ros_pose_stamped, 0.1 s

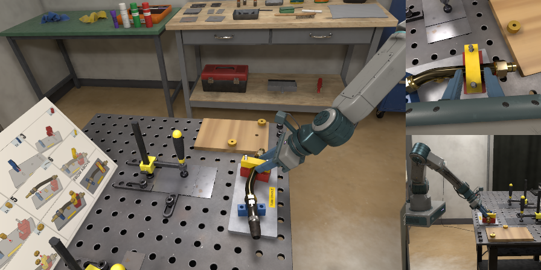R 534 -62 67, 68 4 -73, 7 -100 1, 36. Base. Camera 391 491 626, 40 -67 -62, -89 -46 -8
pose: {position: {x: 0.5344, y: -0.0625, z: 0.0674}, orientation: {x: -0.930, y: -0.034, z: -0.366, w: 0.008}}
gripper: {position: 0.0356}
base: {forward: 0.0000, left: 0.0000, turn_left: 0.000}

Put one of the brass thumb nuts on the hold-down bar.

pose: {position: {x: 0.5205, y: -0.0640, z: 0.0834}, orientation: {x: -0.932, y: -0.034, z: -0.360, w: 0.008}}
gripper: {position: 0.0466}
